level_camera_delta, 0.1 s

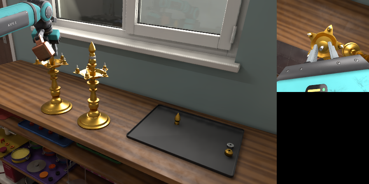R -400 321 1077, -1 92 40, 100 -1 4, 33. Base. Camera 622, 2 42 91, 100 -6 0

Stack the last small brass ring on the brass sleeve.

R500500500500500500517 B500500500
